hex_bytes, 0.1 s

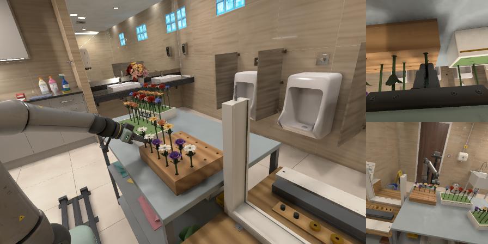R -210 341 714, 65 61 45, -57 0 82, 5. Base. Camera 566, -4 35 93, 99 10 0

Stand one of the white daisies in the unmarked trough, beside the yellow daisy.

7988017AB800800800FFF800800800
